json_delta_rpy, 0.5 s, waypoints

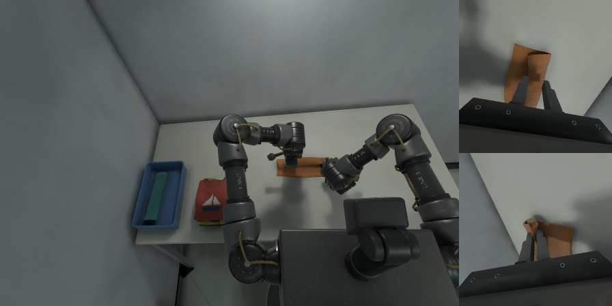R 548 -66 29, 78 7 -63, -63 0 -78, 7. L 548 98 70, 27 -2 -96, 96 1 27, 29. Base. Camera -62 203 1074, 55 14 -83, 5 -99 -14

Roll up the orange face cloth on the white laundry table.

{"right": {"position": {"x": 0.0, "y": -0.1, "z": 0.0}, "rotation": {"roll": -0.5, "pitch": 0.3, "yaw": -0.3}, "grip": 0.05}, "left": {"position": {"x": 21.2, "y": 0.8, "z": -3.7}, "rotation": {"roll": 0.8, "pitch": 18.4, "yaw": 0.0}}, "base": {"forward": 0.0, "left": 0.0, "turn_left": 0.1}}
